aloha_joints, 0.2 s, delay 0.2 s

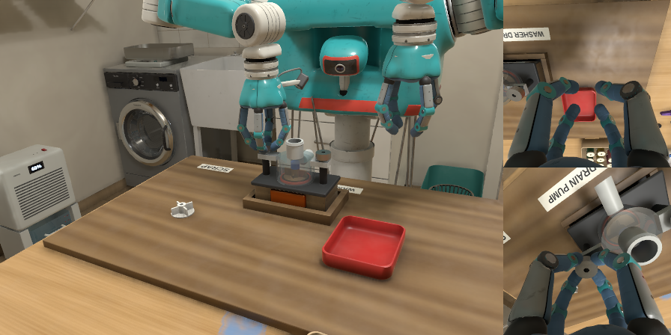R joints 97 32 -84 90 -81 80 -117, 455 -45 128, 1 0 -100, 98 22 1, 19, tips 0 -16 122, 15 0 122, 0 16 123, -17 0 122. L joints 86 58 -68 107 -81 93 -160, 436 200 181, -2 0 -100, -67 74 1, 31, tips 0 22 123, 22 0 123, 0 -22 123, -22 0 123. Torso joints 422. Base. Camera 1098 285 383, -80 -45 -38, -47 88 -7
[1.503, 1.013, -1.189, 1.873, -1.416, 1.628, -2.795, 0.25, 0.000, 0.022, 0.123, 0.022, 0.000, 0.123, 0.000, -0.022, 0.123, -0.022, 0.000, 0.123, 1.698, 0.561, -1.473, 1.568, -1.412, 1.403, -2.035, 0.15, 0.000, -0.016, 0.122, 0.015, 0.000, 0.122, 0.000, 0.016, 0.123, -0.017, 0.000, 0.122, 0.422, 0.000, 0.000, 0.000]

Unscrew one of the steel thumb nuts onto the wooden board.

[1.504, 1.013, -1.188, 1.873, -1.416, 1.629, -2.794, 0.25, 0.000, 0.022, 0.123, 0.022, 0.000, 0.123, 0.000, -0.022, 0.123, -0.022, 0.000, 0.123, 1.670, 0.559, -1.434, 1.570, -1.445, 1.441, -2.773, 0.03, 0.000, -0.002, 0.114, -0.006, 0.000, 0.109, 0.000, -0.006, 0.109, 0.005, 0.000, 0.110, 0.422, 0.000, 0.000, 0.000]
